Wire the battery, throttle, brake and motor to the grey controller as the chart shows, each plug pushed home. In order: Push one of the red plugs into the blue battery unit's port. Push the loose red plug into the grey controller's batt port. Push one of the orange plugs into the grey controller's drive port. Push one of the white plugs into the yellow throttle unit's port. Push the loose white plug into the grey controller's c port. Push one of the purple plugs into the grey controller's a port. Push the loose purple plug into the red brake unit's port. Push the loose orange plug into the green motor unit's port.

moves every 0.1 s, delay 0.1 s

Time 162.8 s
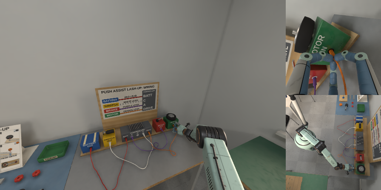C523 R582669444468540586513592462005t500490631i510505632m492505632e577585332 E481523

R501500497
R501500497
Rt500505496i490495493m509495493
hold
Rt500504498i489496494m510496493
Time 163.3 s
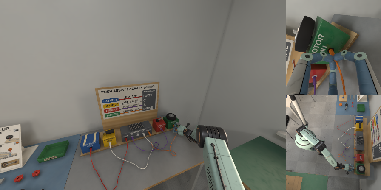C523 R582669442468540586513592462002t500492631i510503632m492503632e577584331 E481523

Ri490497494m509497493
Rt500499500i495499496m504499496
Rt500492502i503504499m496504499
Rt500488503i507507500m491507500
Rt500490502i508507501m490508501
Rm493505501
hold
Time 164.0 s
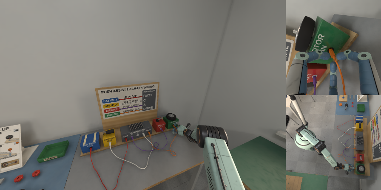C523 R582669442468540586513592462020t500481633i515509632m485509632e578584331 E481523

hold
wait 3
R501498498
R502495494499501500500
R503490489498502500500
R505486485497501500500
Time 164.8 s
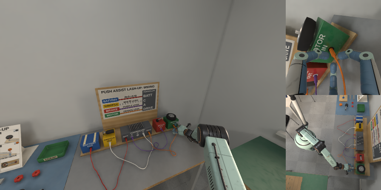C523 R583668440469541586513591461026t500480633i518511633m482511633e577582330 E481523

R508480479495501500500
R510474474493500500500
R511469470490498499500
R511467469486497497500
R512466469485497495500
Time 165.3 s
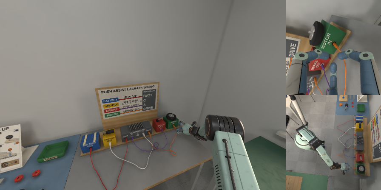C523 R587655427470552580514585450026t500480633i518511633m482511633e578564323 E481523

R511468470486497494500
R510472474488499494500
R508478479491500494500
R506483485495500496500
R504489490497500498500
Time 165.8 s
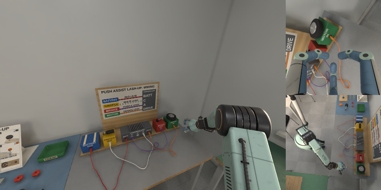C523 R592641413474569568523572435026t500480633i518511633m482511633e575546310 E481523

R502495495498500499500
hold
hold
hold
hold
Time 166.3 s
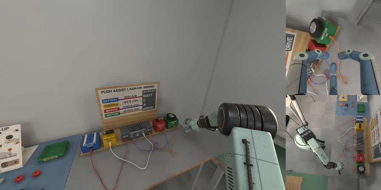C523 R594638410476571566524570433026t500480633i518511633m482511633e574543308 E481523

hold
hold
hold
hold
hold
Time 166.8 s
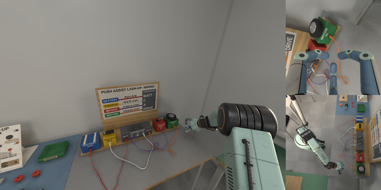C523 R594638410475571566524570433026t500480633i518511633m482511633e574543308 E481523

done
